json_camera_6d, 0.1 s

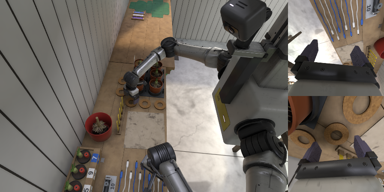R -88 8 1163, -6 64 76, 65 61 -46, 94. L 45 304 674, -6 65 76, -82 -46 33, 94. Base. Camera 956, 6 -65 -76
{"right": {"position": [-0.088, 0.008, 1.163], "rotation": [0.758, -0.468, 0.455, 0.650, 0.605, -0.460], "gripper": 0.094}, "left": {"position": [0.045, 0.304, 0.674], "rotation": [-0.565, 0.607, -0.558, -0.823, -0.462, 0.330], "gripper": 0.094}, "base": [0.000, 0.000, 0.000]}

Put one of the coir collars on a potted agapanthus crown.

{"right": {"position": [-0.088, 0.013, 1.168], "rotation": [0.757, -0.467, 0.456, 0.650, 0.605, -0.460], "gripper": 0.094}, "left": {"position": [0.045, 0.304, 0.674], "rotation": [-0.565, 0.607, -0.559, -0.823, -0.462, 0.330], "gripper": 0.094}, "base": [0.000, 0.000, 0.000]}
